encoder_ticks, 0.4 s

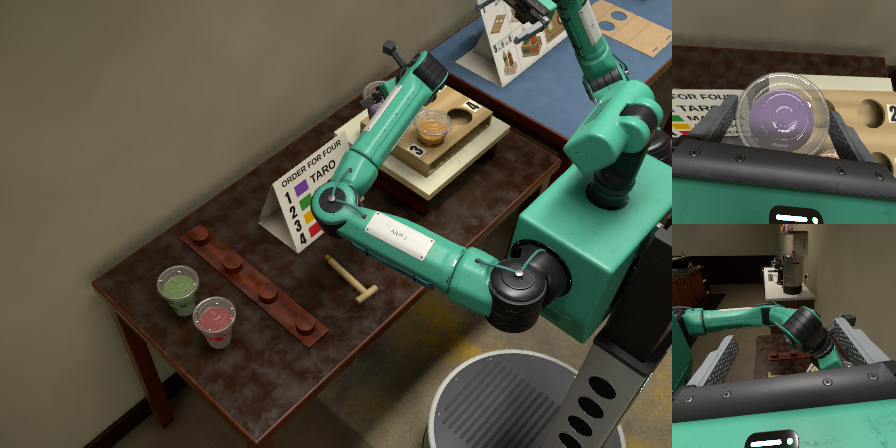R joints 64 49 -13 115 -54 65 -24, 464 -190 571, 12 99 -7, 98 -11 18, 110. L joints 87 12 -68 97 -131 97 65, 663 -47 334, 66 -9 -75, -15 -99 0, 100. Torso joints 610. Base. Camera -230 1053 1526, 44 -46 -77, -72 -69 0
2779,2608,1899,3358,1431,2786,1771,110,3041,2185,1270,3148,556,3147,2791,100,610,0,0,2048

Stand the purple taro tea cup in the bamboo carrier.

2780,2607,1898,3359,1430,2785,1772,110,3032,2068,1231,3001,519,3062,2758,92,610,0,0,2048
